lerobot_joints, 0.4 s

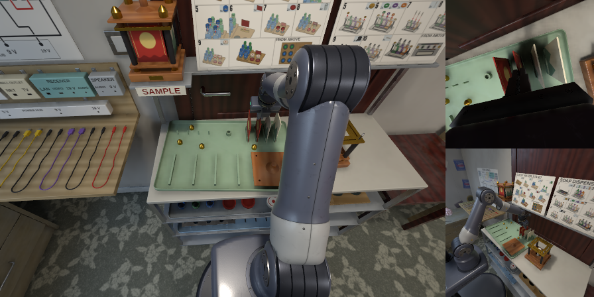R joints 5 40 78 1 41 -2, 629 -47 129, 35 -2 -94, -6 -100 0, 4. Torso joints 492. Base. Camera 17 149 691, 62 -4 -78, -6 -100 0
{"j1.pos": 5.0, "j2.pos": 40.0, "j3.pos": 78.4, "j4.pos": 0.9, "j5.pos": 41.0, "j6.pos": -2.1, "grip.pos": 4, "t1.pos": 491.8, "forward.pos": 0.0, "left.pos": 0.0, "turn_left.pos": 0.0}

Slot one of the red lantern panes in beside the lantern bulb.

{"j1.pos": 5.0, "j2.pos": 39.6, "j3.pos": 78.2, "j4.pos": 0.8, "j5.pos": 41.6, "j6.pos": -2.1, "grip.pos": 0, "t1.pos": 491.9, "forward.pos": -0.1, "left.pos": -0.1, "turn_left.pos": 0.0}
